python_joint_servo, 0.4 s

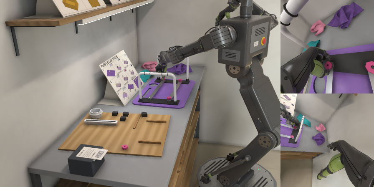R joints 51 79 -7 129 -94 103 -139, 354 -346 410, -1 0 -100, 100 -1 -1, 96, tips 15 -12 123, 21 106 124, 4 106 125, -13 107 122, -28 104 102. L joints 65 4 -79 42 62 -40 8, 645 -15 44, 0 -1 -100, -84 55 0, 14, tips 2 -27 124, 28 -67 125, 7 -45 70, -10 -42 62, -21 -41 56. Torso joints 466. Base. Camera -748 1549 742, 68 -64 -36, -70 -71 -5
right.servo_j([0.894, 1.381, -0.123, 2.258, -1.633, 1.794, -2.422])
right.gripper.move(0.096)
right.move_thumb(0.015, -0.012, 0.123)
right.move_index(0.021, 0.106, 0.124)
right.move_middle(0.004, 0.106, 0.125)
right.move_ring(-0.013, 0.107, 0.122)
right.move_little(-0.028, 0.104, 0.102)
left.servo_j([1.131, 0.064, -1.377, 0.729, 1.082, -0.705, 0.132])
left.gripper.move(0.014)
left.move_thumb(0.002, -0.027, 0.124)
left.move_index(0.028, -0.067, 0.125)
left.move_middle(0.007, -0.045, 0.070)
left.move_ring(-0.010, -0.042, 0.062)
left.move_little(-0.021, -0.041, 0.056)
torso.move(0.466)
base.move(0.000, 0.000, 0.000)

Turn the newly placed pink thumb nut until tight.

left.servo_j([1.131, 0.065, -1.377, 0.730, 1.082, -0.706, 0.132])
left.gripper.move(0.006)
left.move_thumb(0.016, -0.035, 0.122)
left.move_index(0.016, -0.058, 0.123)
left.move_ring(-0.010, -0.042, 0.061)
